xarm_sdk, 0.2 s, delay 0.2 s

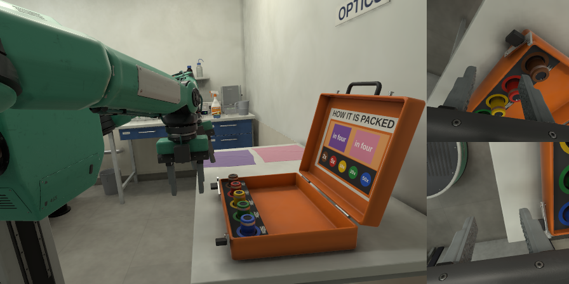R 485 -72 134, 0 0 -100, 99 16 0, 52. L 491 123 133, 23 -10 -97, 82 55 14, 52. Base. Camera 622 -571 360, -13 96 -23, 99 12 -7
right.set_servo_cartesian([485.0, -72.3, 133.9, -179.9, -0.1, 99.1])
right.set_gripper_position(401)
left.set_servo_cartesian([491.1, 122.8, 133.0, 172.1, 11.8, 122.4])
left.set_gripper_position(403)
base.move(0.0, 0.0, 0.0)

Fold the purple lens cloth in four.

right.set_servo_cartesian([491.3, -30.4, 125.9, -180.4, -0.3, 86.0])
left.set_servo_cartesian([504.5, 205.7, 133.8, 176.8, 2.8, 96.9])
